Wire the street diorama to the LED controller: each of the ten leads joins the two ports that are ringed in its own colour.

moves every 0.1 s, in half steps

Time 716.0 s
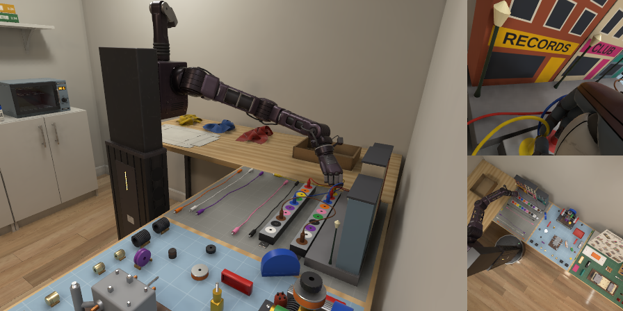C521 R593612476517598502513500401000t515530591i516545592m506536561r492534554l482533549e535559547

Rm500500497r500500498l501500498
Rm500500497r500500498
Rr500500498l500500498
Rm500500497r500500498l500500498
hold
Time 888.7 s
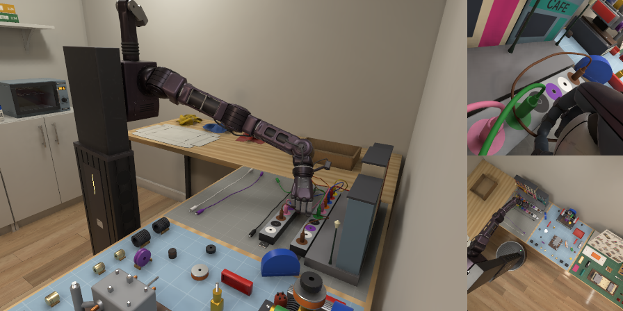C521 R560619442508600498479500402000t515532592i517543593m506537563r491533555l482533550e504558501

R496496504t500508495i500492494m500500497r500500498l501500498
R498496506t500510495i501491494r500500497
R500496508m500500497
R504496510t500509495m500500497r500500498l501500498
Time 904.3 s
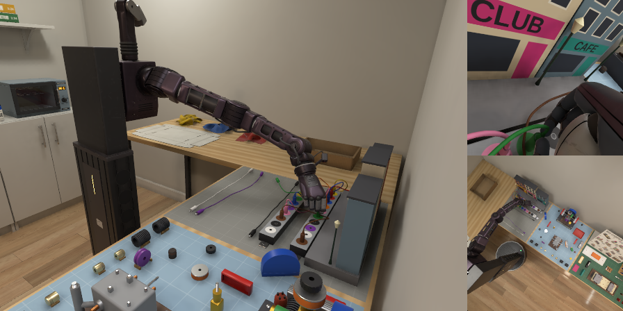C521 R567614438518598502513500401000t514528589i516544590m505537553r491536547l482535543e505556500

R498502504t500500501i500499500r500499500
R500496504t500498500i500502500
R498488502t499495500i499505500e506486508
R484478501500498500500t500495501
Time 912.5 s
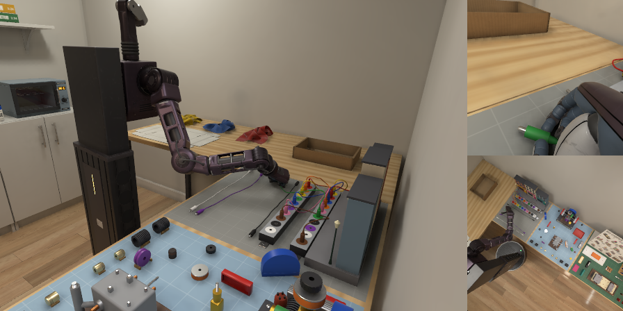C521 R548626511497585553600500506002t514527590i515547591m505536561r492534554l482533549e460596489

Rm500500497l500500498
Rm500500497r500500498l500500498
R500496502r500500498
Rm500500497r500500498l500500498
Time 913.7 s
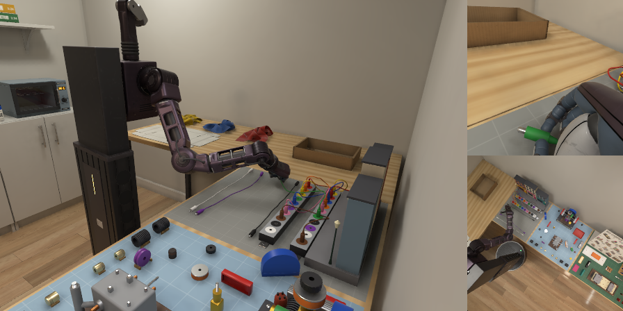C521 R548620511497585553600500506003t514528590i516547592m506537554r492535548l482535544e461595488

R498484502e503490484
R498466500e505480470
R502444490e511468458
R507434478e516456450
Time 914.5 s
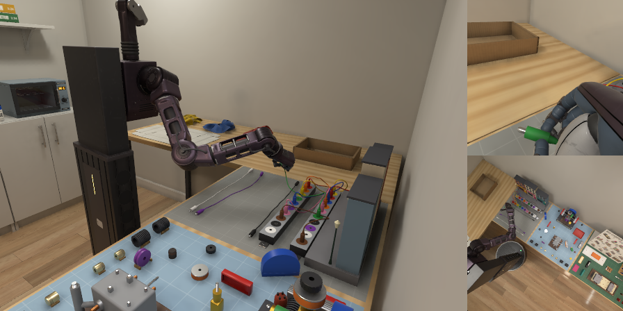C521 R550606505497585553600500506003t514528590i516547592m506538554r492535548l482535544e464586477

hold
R500500502
hold
R506500500498500498500
R516498495490500494500e514504512
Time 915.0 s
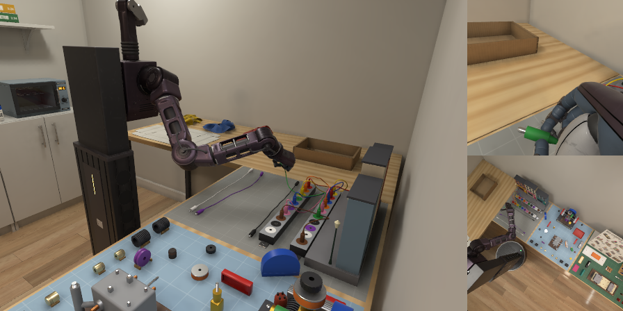C521 R551606505497585553600500506003t514528590i516547592m506538554r492535548l482535544e464586477

R532496485478502487500e523510525
R547492475467506481500e531514537
R553486468457508475500e533514547
R555480460449510472500t501505498i501495497r500501499e532516555
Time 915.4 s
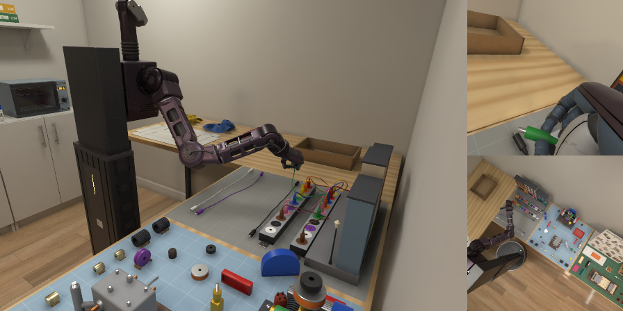C521 R560605499510594532599488504003t514528590i516547592m506538554r492535548l482535544e470588484

R551476456447512470500t501506498i501494497m500500499l500500499e532518561
R543472455445514472500t501507497i501493496e528520565
R535468455447514474500t501508497i501492496e524518565
R525470459453514481500t501509496i502492495e520514561
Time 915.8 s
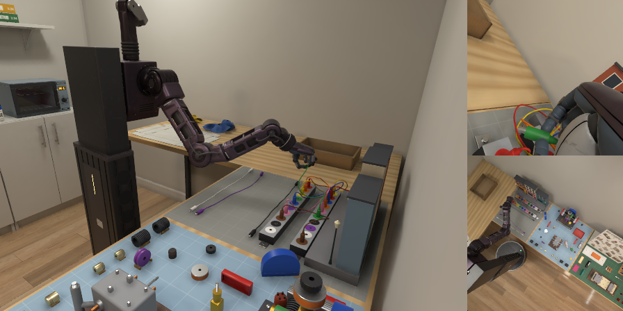C521 R571599488530595493595470504002t514528590i515547591m506538553r492536547l482535543e476592497

R515474466462514485500t501510496i502491495e516508551
R509482476474512489500e511506536
R502490488486506494500i501490494e505502520
R500496498t502507497i500493497e502500506
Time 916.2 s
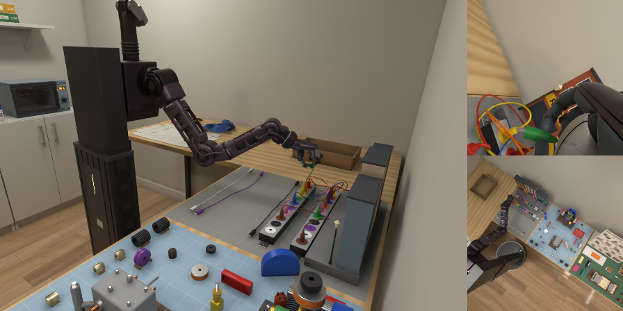C521 R574596481536589473593464503002t514528590i517547591m506538553r492536547l482535543e478594505

Rt501505498i499495498
hold
hold
Rt501505498i501495497
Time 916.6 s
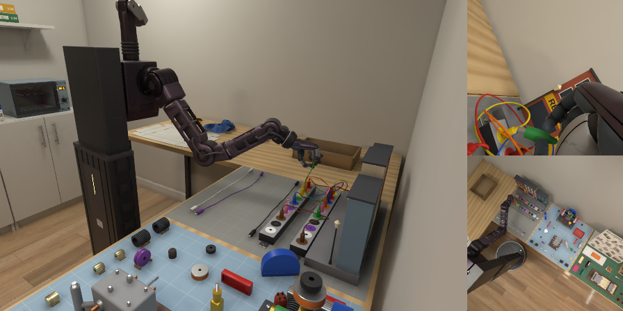C521 R574595481536589473593464503002t514528590i515547592m506538553r492536547l482535543e478594505

R498498500498502500500
R500492496496504502500e508496506
R504484488490506504500e519492519
R507474478484510505500e533486535
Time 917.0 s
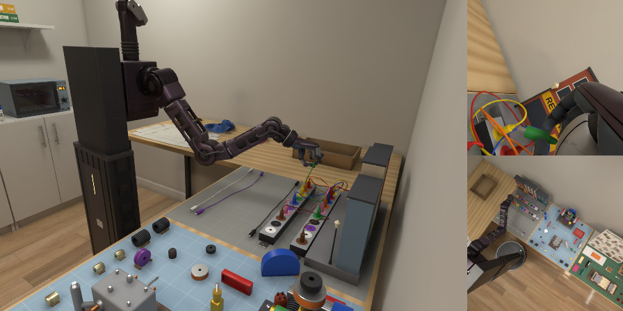C521 R574594480534589469594465502002t515528590i515547592m506537553r492536547l482535543e480593507

R505468468476514507500e540480549
R501462464468518511500e546472563
R493460462462520515500t500506498i501494497e548466576
R483460463459520517500t501507497i502493496e543462583
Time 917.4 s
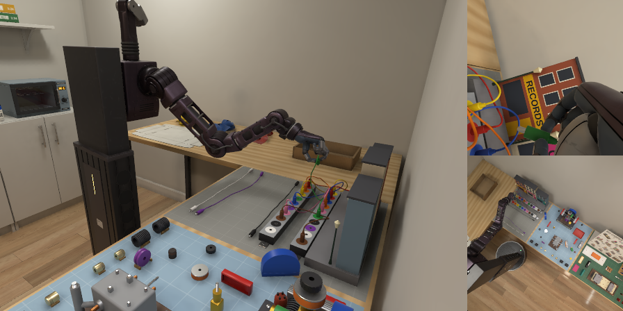C521 R574586471522582447596472497002t515528590i515547592m506538553r492536547l482535543e489587519

R475462469457520519500t501508496i502492495e537458587
R471466475457520521500t501509496i501491495e531454589
R468470485459516523500t502510495i501490494e523454583
R468472495465512521500e518456575
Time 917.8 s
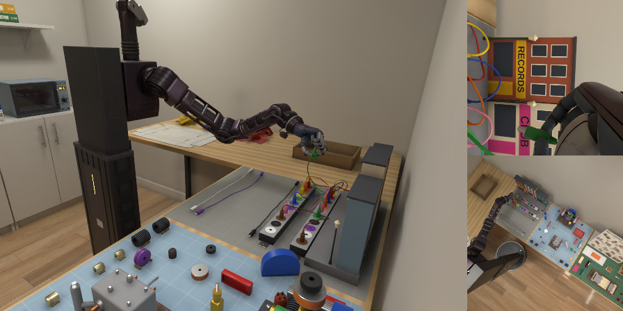C521 R568579465503564423598485491002t514528590i515547591m506537553r492536547l482535543e496578537

R472476501473508517500e510464558
R480484501482506511500e505474538
R490492502490504506500e501488518
Rt501509496i502492496e502496506
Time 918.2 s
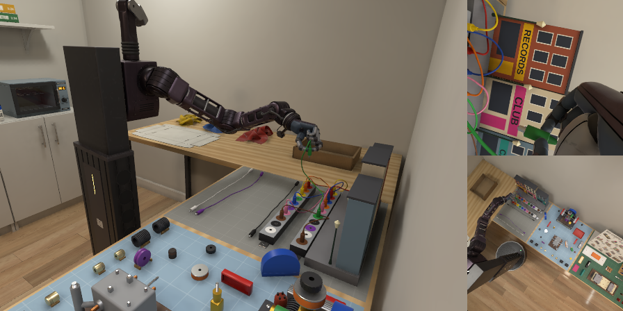C521 R564575465494553415599492489002t515528590i516547591m506537553r492536547l482535543e497573546

Rt500506498i501495498
Rt500505498
hold
hold
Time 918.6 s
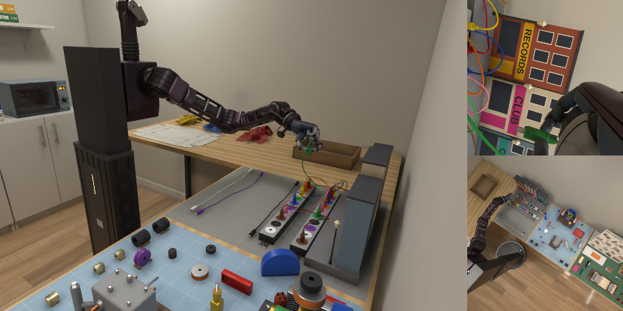C521 R564575465494552415599493488002t514528590i516547592m506537553r492536547l482535543e497573547

hold
R496498500
hold
hold
hold
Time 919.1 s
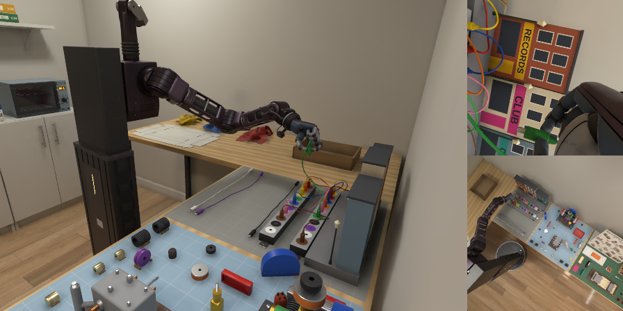C521 R564575465494553415599493488002t514528590i516547592m506537553r492536547l482535543e497573547

R494514500t501507497i501493496
R492532502t501508496i501492495
R488558502
R484578503
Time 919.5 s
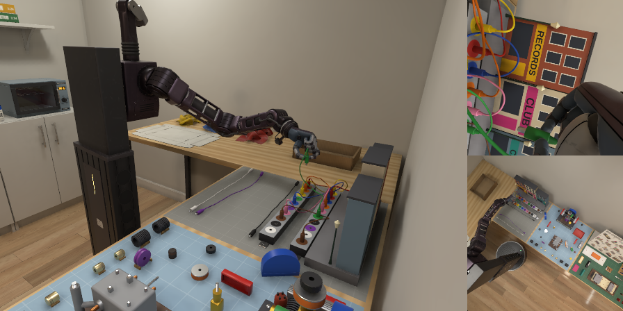C521 R562584465494552415599493488002t514528590i515547592m506537553r492536547l482535543e495577547

R480590503
R482588501
R486576500
R490564498e484518494
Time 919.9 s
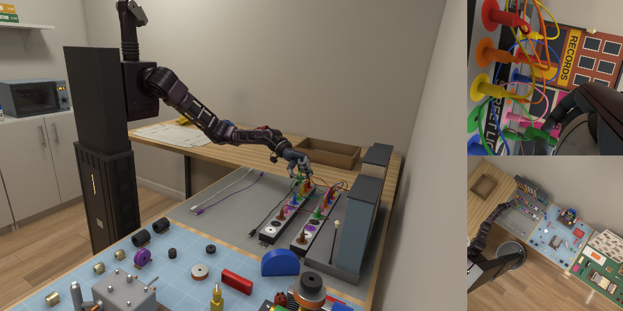C521 R559602465494552415599493488002t514528590i515547592m506537553r492536547l482535543e488585546

R494550496e490510494
R496540496e494508492
R498528496e496506492
R498516498e498502494
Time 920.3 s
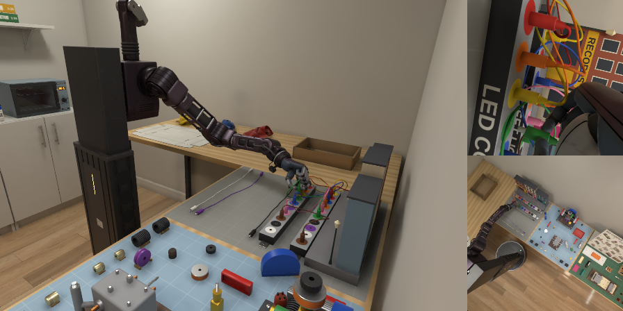C521 R559610464494552415599493488002t514528590i515547592m506537553r492536547l482535543e486587545

R498506498e500500496
R498502500
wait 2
R498500500
R498502502
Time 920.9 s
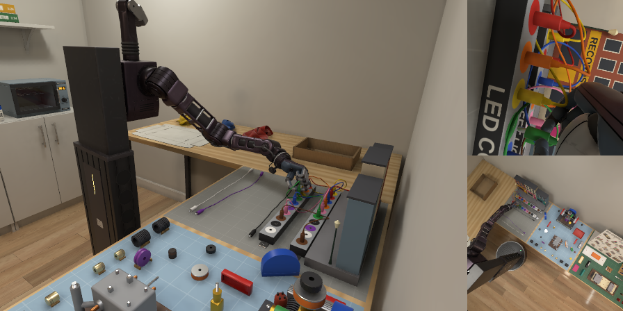C521 R559611464494553415599493488002t514528590i515547592m506537553r492536547l482535543e486587545

R498504502
R498504502
R498504500
R498504500
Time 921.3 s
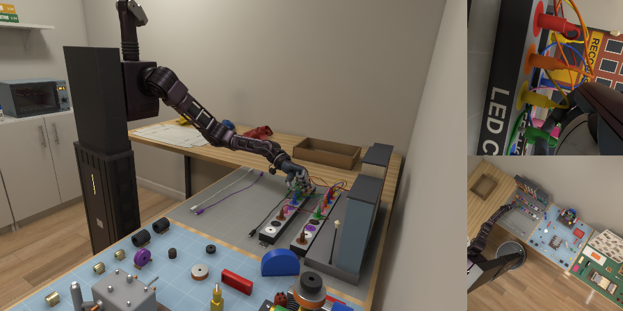C521 R559612464494553415599493488002t514528590i515547592m506537553r492536547l482535543e486587544

R498504500
R498504500
R498506500t501509496i502491495
R498506500t501511495i502490494
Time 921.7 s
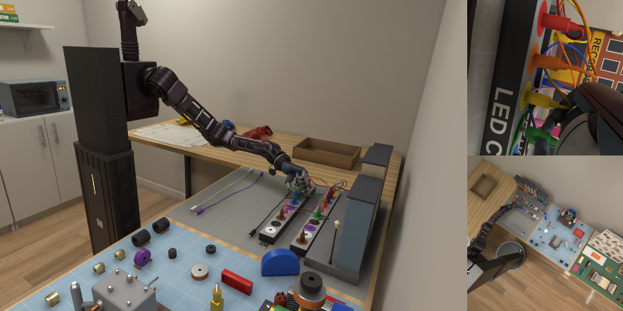C521 R559613464494552415599492488002t514528590i515547592m506537553r492536547l482535543e486587544

Rt502512494i503488493
Rt502514493i501487491
Rt503515492i502485490
Rt503517491i503484490
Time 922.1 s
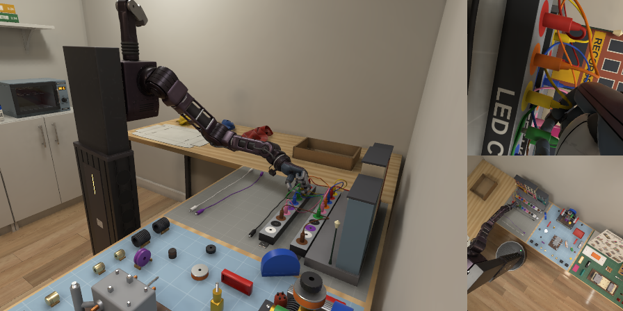C521 R559613464494553415599492488001t514529590i516547592m506537553r492536547l482535543e486587544

R498504502t503518490i503483489
R496508504i503483488
R496512504t504518489
R498516502
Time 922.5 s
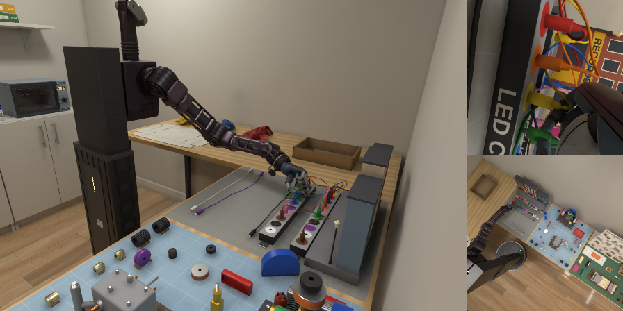C521 R559613464494552415599492488001t513529590i516547592m506537553r492536547l482535543e486587544

R498518502
R494518502
R492520504
hold
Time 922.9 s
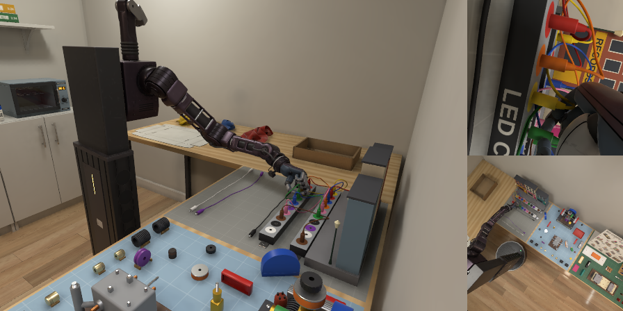C521 R558614464494552415599491488000t512530589i516548592m506537553r492536547l482535543e485588544

R498516502
hold
hold
hold
